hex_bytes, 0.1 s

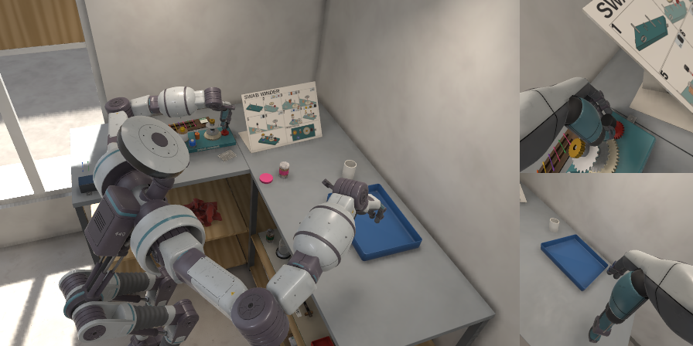R 381 1073 980, 0 100 0, 83 0 56, 119, tips 21 -14 152, 30 130 154, 6 130 155. L -132 1298 1874, 0 100 1, -20 1 -98, 25, tips 23 -36 153, 34 -81 155, 9 -80 154. Base. Camera 1387, 3 66 75, 100 -4 0

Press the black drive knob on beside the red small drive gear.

8008008008008008000008008008008008008008008008007F480A81A8137F97F2EB2800800800800800800800800800800800800
